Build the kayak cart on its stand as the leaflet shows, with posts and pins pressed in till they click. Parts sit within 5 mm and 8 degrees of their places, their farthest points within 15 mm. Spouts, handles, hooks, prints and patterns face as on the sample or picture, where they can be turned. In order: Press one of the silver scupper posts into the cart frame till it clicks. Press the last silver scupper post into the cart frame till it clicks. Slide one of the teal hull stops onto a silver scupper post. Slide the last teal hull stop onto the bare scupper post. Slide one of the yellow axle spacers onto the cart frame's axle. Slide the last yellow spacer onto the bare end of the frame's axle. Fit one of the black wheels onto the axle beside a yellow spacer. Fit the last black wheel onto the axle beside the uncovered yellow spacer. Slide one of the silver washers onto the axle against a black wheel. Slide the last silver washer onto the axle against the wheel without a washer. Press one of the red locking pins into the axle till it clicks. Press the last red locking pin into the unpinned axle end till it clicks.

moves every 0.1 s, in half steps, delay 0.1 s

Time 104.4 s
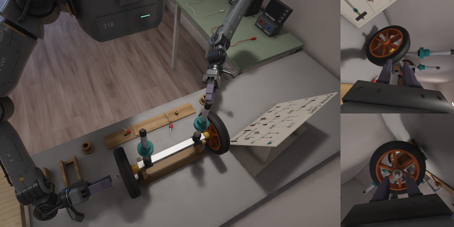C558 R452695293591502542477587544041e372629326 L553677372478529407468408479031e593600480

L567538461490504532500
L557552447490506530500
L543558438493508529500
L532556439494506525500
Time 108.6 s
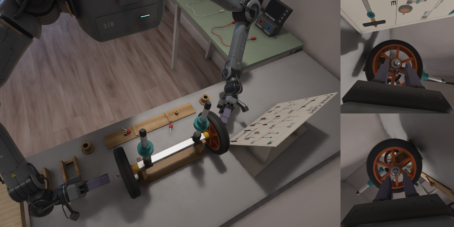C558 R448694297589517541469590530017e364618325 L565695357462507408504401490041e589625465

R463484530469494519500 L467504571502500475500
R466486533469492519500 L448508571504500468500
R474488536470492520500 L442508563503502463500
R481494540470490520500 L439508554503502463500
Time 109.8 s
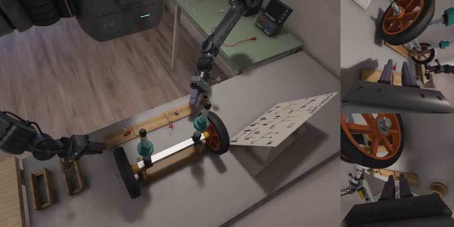C558 R441693326558577527433563460016e346593332 L533700383474543413433428484027e590615477

R514512555476482524500 L465510497509512467500e501514484
R514514555477482524500 L466508493509512467500
R516514555477482524500 L469508492509512467500
R514512555477482524500 L468508494509512467500
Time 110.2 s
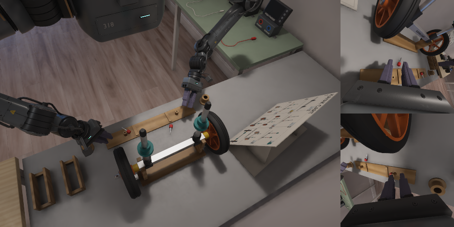C558 R444696338539590518431542441016e353594325 L525702382479555419415448487027e589619473

R516512555479482525500 L468508494510514468500
R516512554481480525500e611510437 L469508492510516470500
R516512554483480526500e636510437 L471508491510516470500
R517516552483480526500 L471508493512516470500
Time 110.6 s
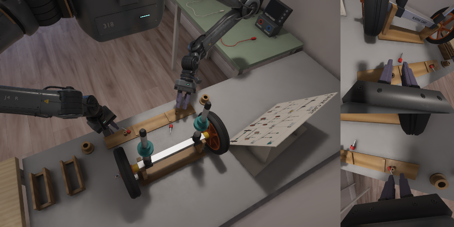C558 R447698349522597510434522428016e368596316 L519703380484564424405468493027e588624470

R515520551485480527500 L469508492512516470500
R514524542489484522500 L472510489511516472500
R511526531493488517500 L473514485512516475500
R505526518494492511500 L476520482511514480500
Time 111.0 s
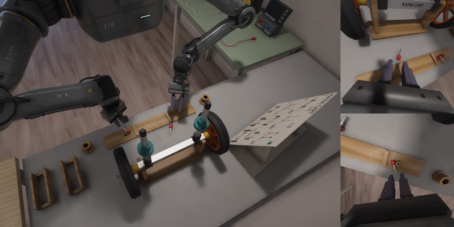C558 R450703359504600501442503418016e401601307 L513706378490573432401490504027e585632464

R501522509 L483522480507510485500
R499512502 L489520482503506490500
L494514486
R500500500 L498508493
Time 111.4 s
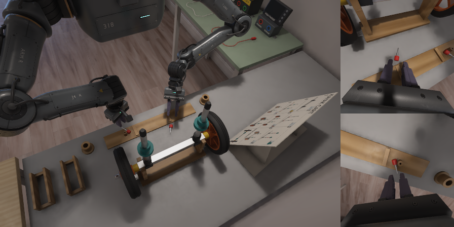C558 R450707361500600499444500417016e410605308 L509710374493577436401500510027e582638457

L501502498502500501500
hold
hold
hold
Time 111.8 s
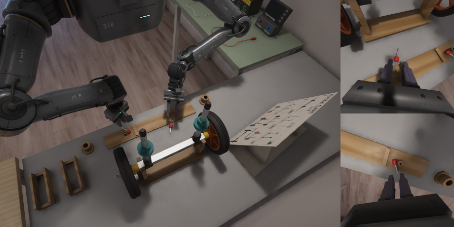C558 R450707361501600499444500417016e409605308 L510711374493577437401500510027e582638456

R502520501502496501500 L499516489
R504542499501492503500 L499534477498500499500
R503548499 L497538470
R503546499500496500500 L499536470e488514473
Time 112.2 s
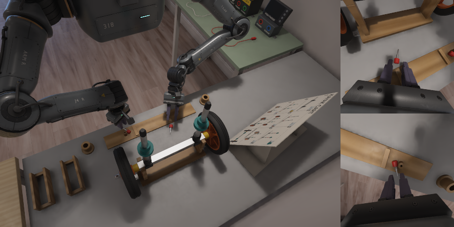C558 R451713361499600500447500415016e410608309 L509715370493577436401500510027e581640455

R503538499 L497528476e491510476
R500528500 L497522482
R499520502 L499516489
R500516500 L499510491
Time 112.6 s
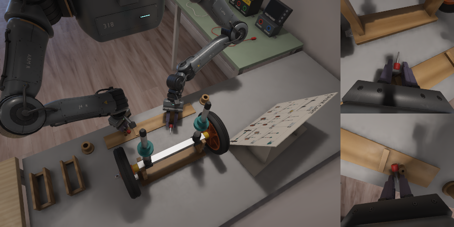C558 R451721361499600500448500414016e410613311 L509721365493576436401500510027e578643449

L500506494
hold
hold
R500500500500500500483 L502500501500500500473
hold
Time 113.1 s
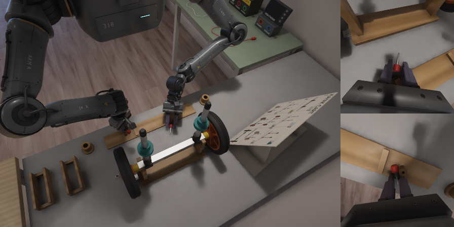C558 R451722361499600500448500414016e410614311 L509722364493577436401500510027e578644449

L500500500
hold
hold
hold
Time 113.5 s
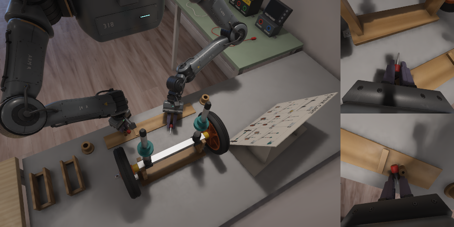C558 R451722361499600500448500414016e410614311 L509722364493577436401500510017e578644449

hold
hold
hold
hold
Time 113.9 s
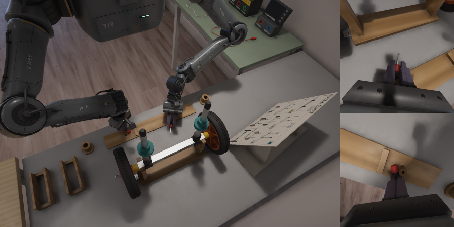C558 R451722361499600500448500414006e410614311 L509722364493577436401500510017e578644449

R500484500 L503482503499498502500
R501466498 L510462507500496506500
R497452495500502500500 L529448520504492514500
R491450489500506500500 L547444532505486523500
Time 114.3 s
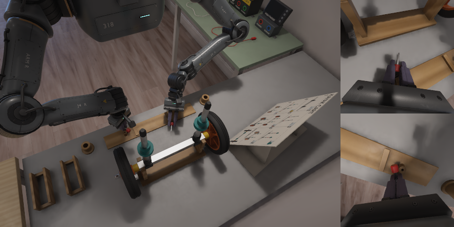C558 R451715360500600500448500415006e409610309 L512715367491577436400495507017e582639453

R474464475499516502500e464462488 L557444539505484529500
R457482457499528502500 L557448544507482530500
R449494448499532502500 L558452542509482530500
R446498447499532504500e411488509 L557454539509482530500
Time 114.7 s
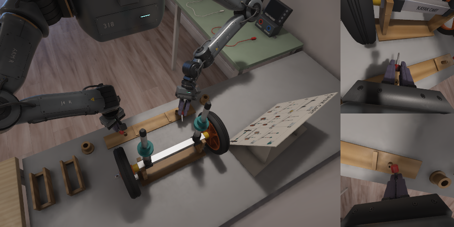C558 R443710352499600500433499425006e396603308 L524703376483577439404473493017e591619466

R448498446497534503500e408498519 L558456535511482531500
R448500447497534503500 L557460531512482529500
R449502448497530501500 L554462522512482529500
R458504453497528501500 L555464513512480529500
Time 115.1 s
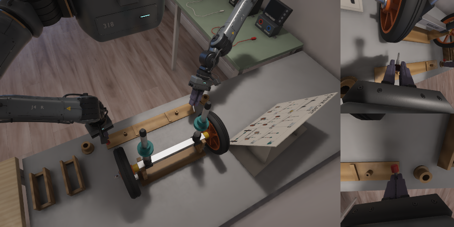C558 R431710340497600499417497444006e377601313 L537694383474577442415453477017e594601476

R471516467497520501500 L553466504514480528500
R481528479497512501500 L551468498515482526500
R490526491 L549472491517482526500
R497518497500502500500 L547474484517480526500
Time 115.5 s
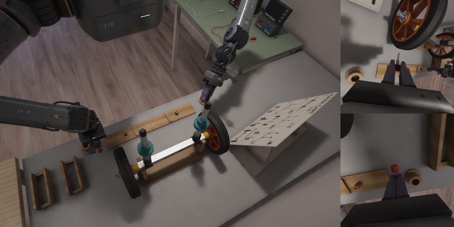C558 R426715335495600498412495454006e372602315 L548687383466577447430441459017e594593480

R500510500 L546474475517480524500
R500504500 L543476470520482523500
L543480463520482523500
L541482458520480523500
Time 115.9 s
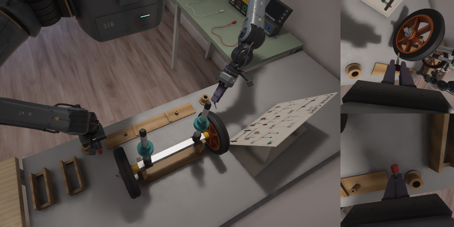C558 R426716335496600498411495454006e372603315 L558682376459577452449437441017e595594477

L537482457520480521500
L532484458520482521500
L529486461520482521500
L524486464523482520500
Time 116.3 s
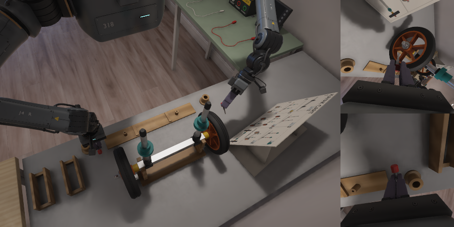C558 R426716335496600498411495454006e372603315 L566678367452577458470440426017e597599468

L517488466523482520500
L513490466522482522500e505514453
L507492471522482522500e504508455
L502492473523482520500
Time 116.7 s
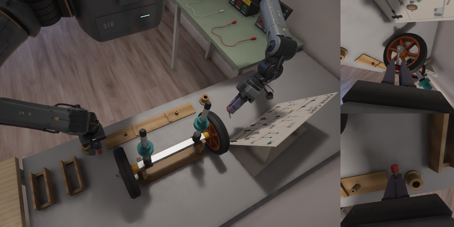C558 R426716335496600498411495454006e373603315 L569676361446576463488450414017e598602459

L497494476523482520500
L493496477523482520500
L488498479523482520500
L481500481523482520500
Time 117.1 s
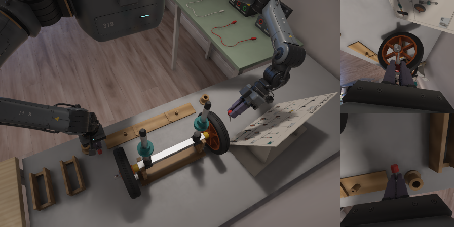C558 R426716335496600498411495454006e373603315 L567675355438572469510468406017e598605448

L478502483525484521500
L480504485525484521500
L482508484522486517500
L483514486520488515500
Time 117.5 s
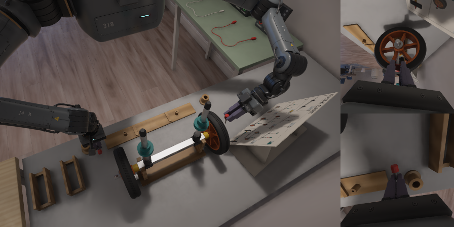C558 R426716335496600498411495454006e373603315 L563676351431567474525488404017e597609441

L485520489517490512500
L490524493514492509500
L495524496
L496522499503498503500
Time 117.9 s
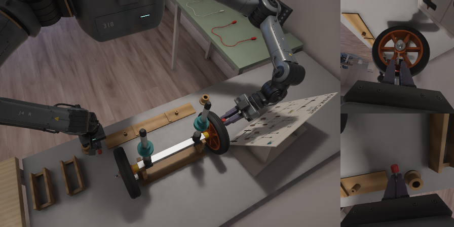C558 R426716335496600498411495454006e373603315 L561680349428565477530500405017e595612436

hold
hold
hold
hold
R500514500500502500500 L503506499
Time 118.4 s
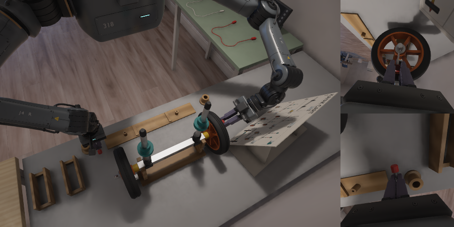C558 R426716335496600498411495454006e372603315 L560682349427565477531501405017e595613435

R500528500 L503512499498500499500
R499530502 L503514499
R500526500 L502514501
R500518500 L500512500
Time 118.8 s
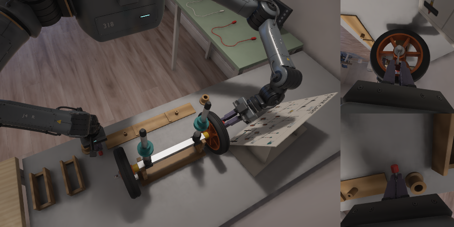C558 R426722335495600499411495454006e374606315 L561684349427565476531500405017e595614435

R500512500 L500510500
hold
R500502500
hold
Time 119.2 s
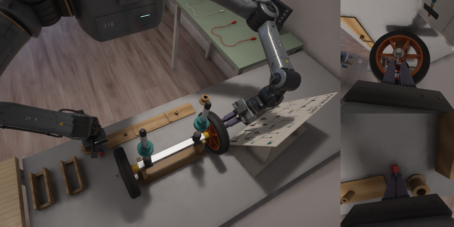C558 R426724335496600498411495455006e374607315 L561686349427564476531500405017e594614434

hold
R500500500500500500511
hold
hold
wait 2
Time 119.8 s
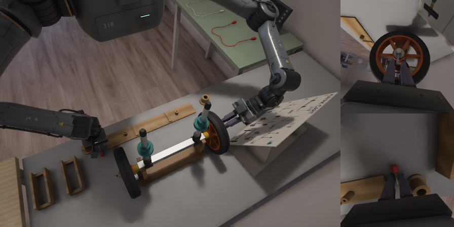C558 R426724335496600498411495455017e375607315 L561686349427564476531500405017e594614434

hold
R500498500 L500504500
R500482500 L500510500
R500464500500500500514e497478497 L500518500
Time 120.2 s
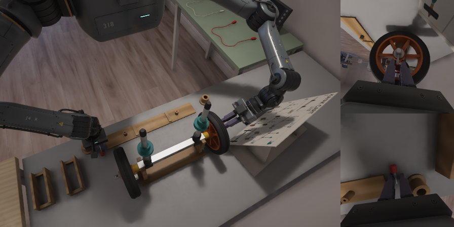C558 R427722335496600498411495454017e374607315 L561686349427564476531500405017e594615434

R500454500 L499524502501500498500
R504450495502500501500 L499522504501500496500
R513454479511502504500 L498524506504500495500
R519460462520502504500 L496526507
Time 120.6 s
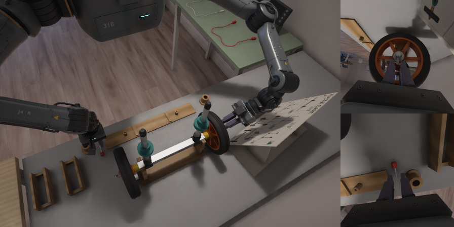C558 R428712333495600502411496455031e373600314 L561689349427565476531500405017e594616433

R520470458520500504500
R515482467518500504500
R508498482512500502500
R502508492506500502500
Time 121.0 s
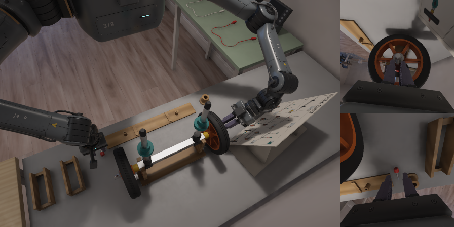C558 R432708326493599514411500455031e376597312 L561690349427565477531500405017e594616433

hold
hold
R497502501
hold
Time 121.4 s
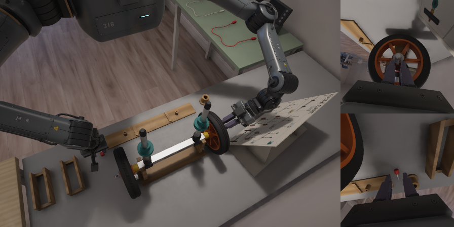C558 R432709325492599515411500455031e377598312 L561690349427565476531500405017e594616433

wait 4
R497500503
hold
hold
hold
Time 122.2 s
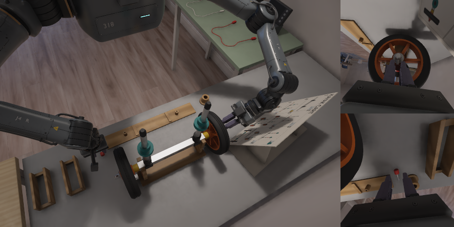C558 R432709326492599515411500455031e377598312 L561690349427565476531500405017e594616433

R498520508502498501500
R498540512502496501500
R498548512500496500500
R496546511e515520499
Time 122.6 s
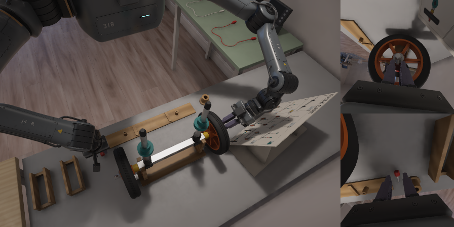C558 R432715327491598516412500453031e379601312 L561690349427565476531500405017e594616433

R495538509500498500500
R494528504
R496520505
R496516505
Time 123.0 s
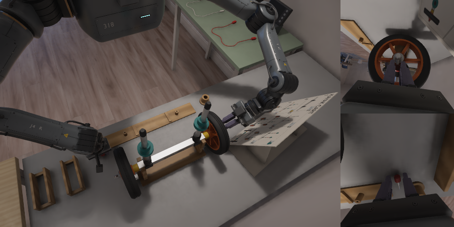C558 R431723328491598515412500452031e382605312 L561690349427565476531500405017e594616434

R497508503
hold
R497500501500500500469
hold
hold
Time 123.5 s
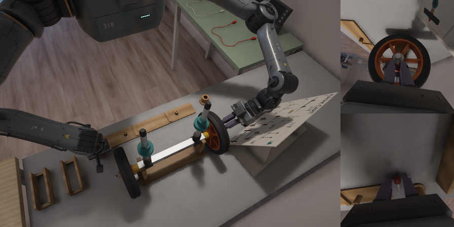C558 R431724329491598515412500452031e382606312 L561690349427565476531500405017e594616434

hold
hold
hold
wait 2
R500480500501498496500
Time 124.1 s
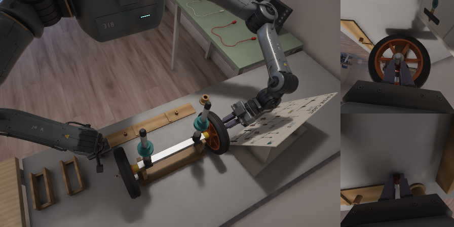C558 R431724329491598515412500452016e382606312 L561690349427565476531500405017e594616434

R501458496502496492500
R502452488503490484500
R506456481504484476500
R509462480505482470500
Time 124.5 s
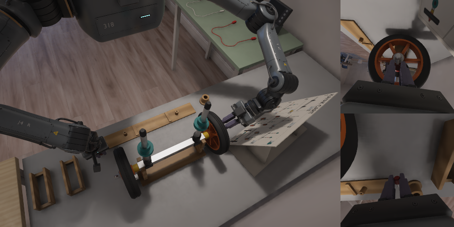C558 R432714326502599517417511446016e373600314 L561690349427565476531500405017e594616434

R509468478504480468500
R507474477502480467500
R510474476500482466500
R510476476498482468500
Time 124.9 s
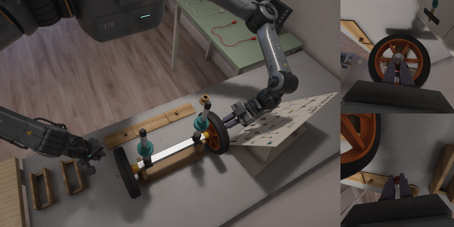C558 R435708320523595521431531435016e361596320 L561690349427565476531500405017e594616434

R509476478496482467500
R509476480494482467500
R508476482494482467500
R510478482493482468500
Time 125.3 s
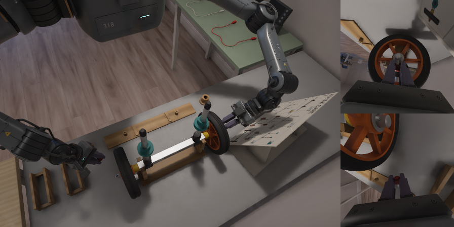C558 R437702315543587522451543424016e353595326 L561690349427565476531500405017e594616434

R512478483491484468500
R512476483490484467500
R511478485487484469500
R513478487487484469500
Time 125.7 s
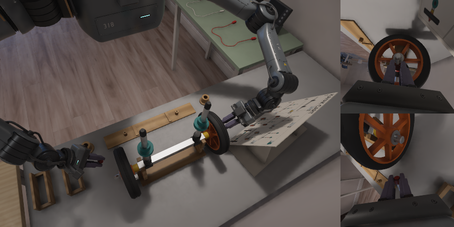C558 R440697311561576522472546416016e348595329 L561690349428565476531500405017e594616434

R513476487487486469500
R515476486485486468500
R517476487485486468500
R519474485485488468500e503500497
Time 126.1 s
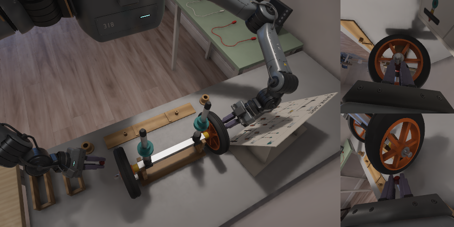C558 R443692308574564522491542410016e347595331 L561690349428565476531500405017e594616434

R520472483483488469500
R523468482483488469500
R524470483483488469500
R527468481483490469500
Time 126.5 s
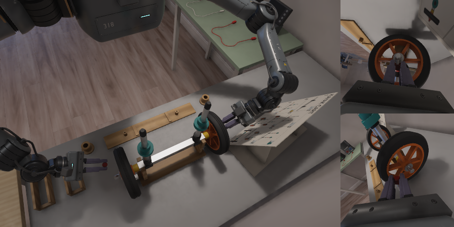C558 R448686304585548522508530405016e348596330 L561690349427565476531500405017e594616434

R526470483484492472500
R524474485485492474500
R521478486485494476500
R518484489488496479500
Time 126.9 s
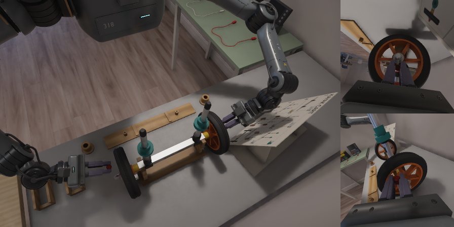C558 R454679300592532523519514403016e351599328 L561690349427565476531500405017e594616434

R516490488489496482500
R514496490490498484500
R513502494492498485500
R508510496495498490500
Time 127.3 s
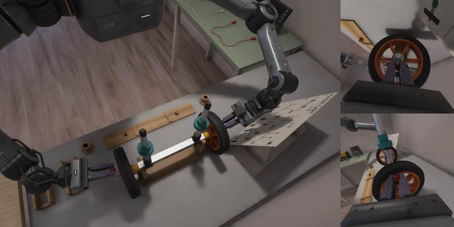C558 R458677297595520523523502403016e355605326 L561690349427565476531500405017e594616434

R503516497497500495500
R500512500
hold
hold
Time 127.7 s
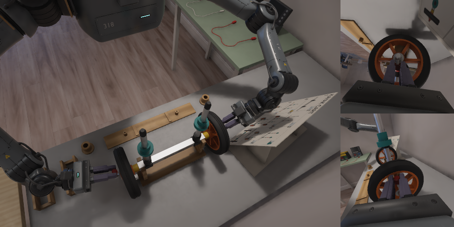C558 R459680297596518523524500403016e357607325 L561690349427565476531500405017e594616434

hold
R497506501
R500512500498500499500
R500514500
R499514502
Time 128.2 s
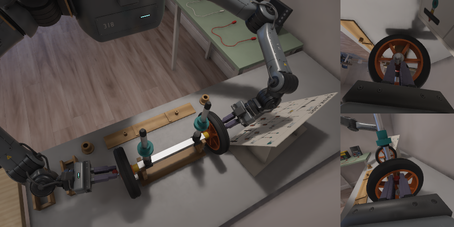C558 R459681297596518523524500403016e357608325 L561690349427565476531500405017e594616434

R499514504
R499512502
R499514502
R497514503
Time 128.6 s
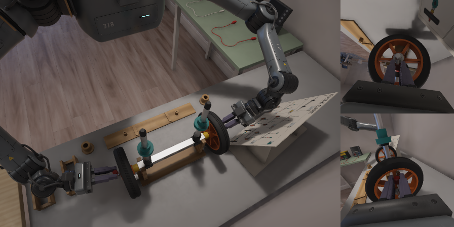C558 R459682297596516524524499403016e358610325 L561690349428565476531500405017e594616434

R497514503
R497514503501502504500
hold
hold
R497508503
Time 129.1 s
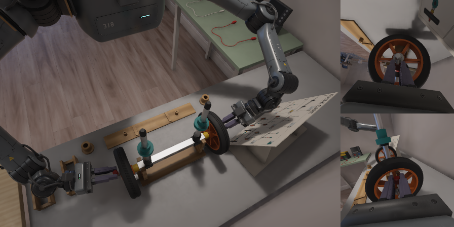C558 R459682297596516523524500403016e358610325 L561690349427565477531500405017e594616434

R497502503
R497496503
R497492503
hold
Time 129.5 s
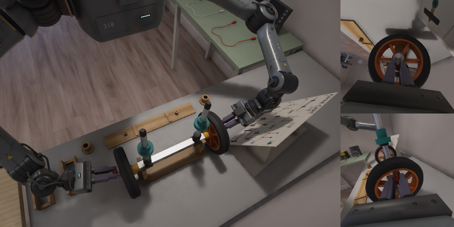C558 R459681297596518523523500403016e358609325 L561690349427565476531500405017e594616433

hold
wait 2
R499504502
R499508502
R497508501
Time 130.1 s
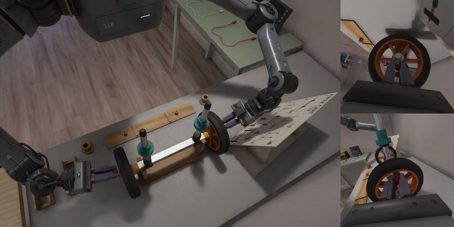C558 R459681297596518523523500403016e357608325 L561690349427565476531500405017e594616434

R497506501
R499506502
R497508501
R497506501
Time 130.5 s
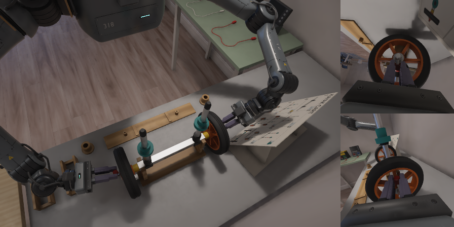C558 R460683297596518523523500403016e358610325 L561690349427565476531500405017e594616434

R497506501
R497508501
R497508501
R497508501
